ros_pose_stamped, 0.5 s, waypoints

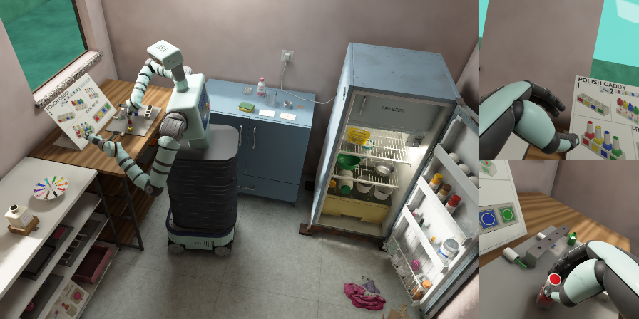R 470 -248 832, 43 1 -90, 1 -100 -1, 11, tips 12 26 104, 20 48 105, 5 50 105. L 540 102 944, 43 -82 -37, -88 -29 -39, 37, tips 12 -15 104, 18 -64 105, 4 -64 105. Base. Camera -283 1532 2125, 2 -74 -67, -100 -5 3
right_pose: {position: {x: 0.4700, y: -0.2479, z: 0.8318}, orientation: {x: -0.975, y: -0.004, z: -0.220, w: 0.006}}
right_gripper: {position: 0.0107}
right_thumb: {thumb_x: 0.0122, thumb_y: 0.0258, thumb_z: 0.1040}
right_index: {index_x: 0.0199, index_y: 0.0485, index_z: 0.1052}
right_middle: {middle_x: 0.0048, middle_y: 0.0497, middle_z: 0.1052}
left_pose: {position: {x: 0.5397, y: 0.1021, z: 0.9436}, orientation: {x: 0.600, y: -0.570, z: 0.532, w: 0.180}}
left_gripper: {position: 0.0371}
left_thumb: {thumb_x: 0.0124, thumb_y: -0.0146, thumb_z: 0.1040}
left_index: {index_x: 0.0177, index_y: -0.0642, index_z: 0.1052}
left_middle: {middle_x: 0.0035, middle_y: -0.0643, middle_z: 0.1048}
base: {forward: 0.0000, left: 0.0000, turn_left: 0.000}

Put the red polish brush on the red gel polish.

right_pose: {position: {x: 0.4700, y: -0.2485, z: 0.8311}, orientation: {x: -0.975, y: -0.009, z: -0.223, w: 0.004}}
right_gripper: {position: 0.0000}
right_thumb: {thumb_x: 0.0125, thumb_y: 0.0387, thumb_z: 0.1001}
right_index: {index_x: 0.0191, index_y: 0.0413, index_z: 0.1034}
right_middle: {middle_x: 0.0045, middle_y: 0.0430, middle_z: 0.1023}
left_pose: {position: {x: 0.5441, y: 0.0264, z: 0.9329}, orientation: {x: 0.553, y: -0.646, z: 0.508, w: 0.136}}
left_gripper: {position: 0.0372}
left_thumb: {thumb_x: 0.0123, thumb_y: -0.0144, thumb_z: 0.1040}
left_index: {index_x: 0.0177, index_y: -0.0644, index_z: 0.1057}
left_middle: {middle_x: 0.0035, middle_y: -0.0636, middle_z: 0.1041}
base: {forward: 0.0002, left: -0.0001, turn_left: 0.001}
